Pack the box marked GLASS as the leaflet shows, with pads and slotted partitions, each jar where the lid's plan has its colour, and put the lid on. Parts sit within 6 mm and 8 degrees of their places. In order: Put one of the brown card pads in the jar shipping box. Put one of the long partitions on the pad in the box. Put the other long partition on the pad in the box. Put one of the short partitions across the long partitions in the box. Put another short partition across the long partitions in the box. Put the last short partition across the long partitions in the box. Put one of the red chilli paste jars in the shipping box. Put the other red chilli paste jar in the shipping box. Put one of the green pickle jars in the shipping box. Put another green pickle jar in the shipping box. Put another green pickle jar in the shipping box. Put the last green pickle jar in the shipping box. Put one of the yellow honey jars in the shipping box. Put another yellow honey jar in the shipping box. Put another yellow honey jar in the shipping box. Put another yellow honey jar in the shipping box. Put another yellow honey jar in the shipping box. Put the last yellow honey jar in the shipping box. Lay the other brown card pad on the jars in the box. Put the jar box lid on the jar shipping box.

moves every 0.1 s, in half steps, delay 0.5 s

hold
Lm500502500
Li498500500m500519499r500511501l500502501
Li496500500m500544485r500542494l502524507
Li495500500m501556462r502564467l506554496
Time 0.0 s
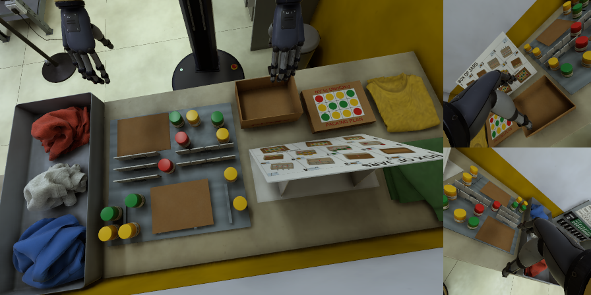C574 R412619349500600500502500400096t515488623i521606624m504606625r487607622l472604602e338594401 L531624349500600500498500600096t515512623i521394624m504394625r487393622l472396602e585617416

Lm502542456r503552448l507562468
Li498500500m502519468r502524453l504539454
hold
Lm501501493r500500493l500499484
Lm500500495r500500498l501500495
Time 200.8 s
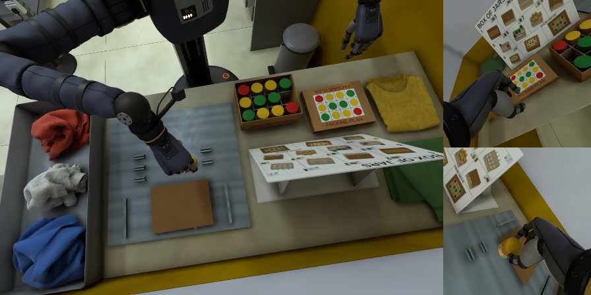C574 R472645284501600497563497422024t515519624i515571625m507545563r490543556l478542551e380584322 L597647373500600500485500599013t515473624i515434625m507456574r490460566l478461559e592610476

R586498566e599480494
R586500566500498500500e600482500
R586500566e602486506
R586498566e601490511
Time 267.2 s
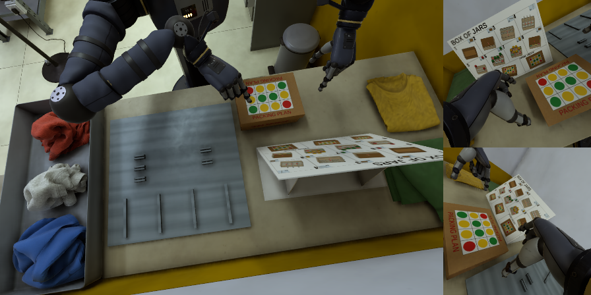C574 R503640333524596483576471442070t515487623i516601625m506544574r490541566l478539560e405608310 L569644351474597499486497599062t515505624i515401625m506456574r490460566l478461559e598609453

done
